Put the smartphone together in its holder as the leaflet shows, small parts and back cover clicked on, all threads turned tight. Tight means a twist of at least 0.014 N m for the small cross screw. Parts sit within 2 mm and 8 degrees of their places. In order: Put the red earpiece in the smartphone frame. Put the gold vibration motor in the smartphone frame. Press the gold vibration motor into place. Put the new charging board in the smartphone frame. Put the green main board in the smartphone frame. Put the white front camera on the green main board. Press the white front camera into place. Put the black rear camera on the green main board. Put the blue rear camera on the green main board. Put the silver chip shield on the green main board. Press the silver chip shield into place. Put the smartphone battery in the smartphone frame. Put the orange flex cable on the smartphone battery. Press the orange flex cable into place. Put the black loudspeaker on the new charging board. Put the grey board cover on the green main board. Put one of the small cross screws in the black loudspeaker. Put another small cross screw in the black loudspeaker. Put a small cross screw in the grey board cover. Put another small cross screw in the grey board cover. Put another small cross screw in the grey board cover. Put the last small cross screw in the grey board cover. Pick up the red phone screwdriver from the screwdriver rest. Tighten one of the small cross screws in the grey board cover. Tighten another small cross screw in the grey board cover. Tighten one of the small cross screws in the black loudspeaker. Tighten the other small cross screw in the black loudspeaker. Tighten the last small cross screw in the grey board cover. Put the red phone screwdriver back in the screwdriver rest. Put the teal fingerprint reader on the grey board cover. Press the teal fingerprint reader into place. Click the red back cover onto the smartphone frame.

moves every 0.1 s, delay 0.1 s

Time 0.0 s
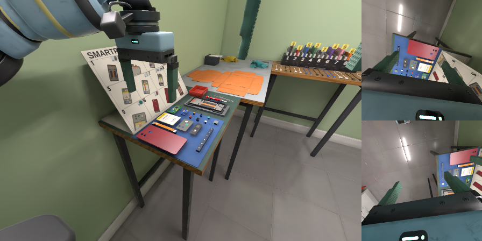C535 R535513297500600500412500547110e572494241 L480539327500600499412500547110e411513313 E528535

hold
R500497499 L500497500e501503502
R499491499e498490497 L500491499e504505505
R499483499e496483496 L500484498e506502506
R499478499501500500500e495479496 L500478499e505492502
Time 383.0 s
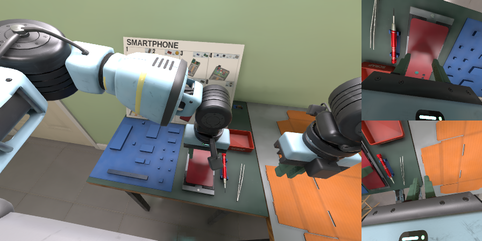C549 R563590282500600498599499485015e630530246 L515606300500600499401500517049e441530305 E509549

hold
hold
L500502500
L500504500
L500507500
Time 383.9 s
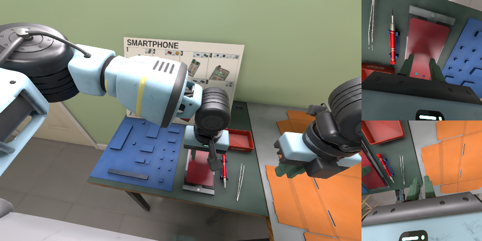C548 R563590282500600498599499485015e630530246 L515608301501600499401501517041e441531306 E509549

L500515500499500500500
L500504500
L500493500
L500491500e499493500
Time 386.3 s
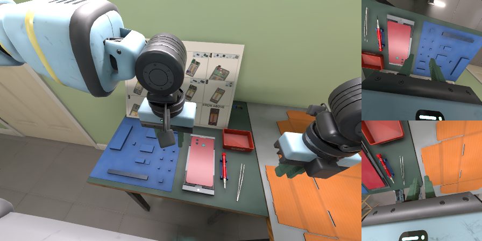C549 R563590282500600498599499485015e630530246 L491583299500600499401500517040e415517300 E509549

hold
hold
hold
hold
hold
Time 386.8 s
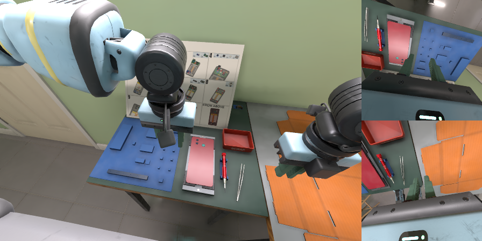C549 R563590282500600498599499485015e630530246 L491583299500600499401500517040e415517300 E509549

done
